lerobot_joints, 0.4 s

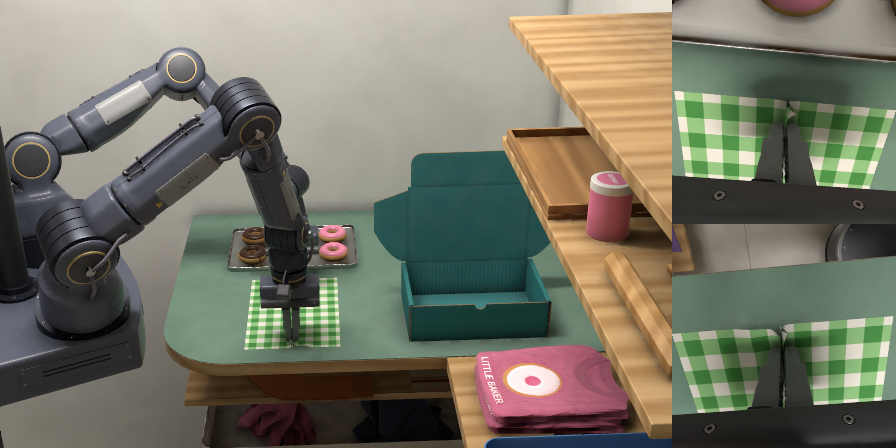R joints -2 55 0 106 -46 28 -20, 442 -155 13, 0 0 -100, -91 42 0, 2. L joints -7 70 12 78 -45 47 -68, 532 35 13, 0 0 -100, 91 -42 0, 2. Torso joints 577. Base. Camera -147 -1585 1000, 39 81 -44, 90 -44 -2
{"right_j1.pos": -1.9, "right_j2.pos": 55.0, "right_j3.pos": -0.2, "right_j4.pos": 105.7, "right_j5.pos": -46.5, "right_j6.pos": 27.5, "right_j7.pos": -20.3, "right_grip.pos": 2, "left_j1.pos": -7.3, "left_j2.pos": 69.9, "left_j3.pos": 12.0, "left_j4.pos": 77.9, "left_j5.pos": -44.7, "left_j6.pos": 46.6, "left_j7.pos": -67.6, "left_grip.pos": 2, "t1.pos": 576.6, "forward.pos": 0.0, "left.pos": 0.0, "turn_left.pos": 0.0}

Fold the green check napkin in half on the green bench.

{"right_j1.pos": -5.8, "right_j2.pos": 47.7, "right_j3.pos": 0.5, "right_j4.pos": 112.4, "right_j5.pos": -45.0, "right_j6.pos": 29.7, "right_j7.pos": -17.6, "right_grip.pos": 0, "left_j1.pos": -7.7, "left_j2.pos": 61.5, "left_j3.pos": 12.6, "left_j4.pos": 87.0, "left_j5.pos": -44.0, "left_j6.pos": 46.6, "left_j7.pos": -65.7, "left_grip.pos": 5, "t1.pos": 576.5, "forward.pos": 0.0, "left.pos": 0.0, "turn_left.pos": 0.0}
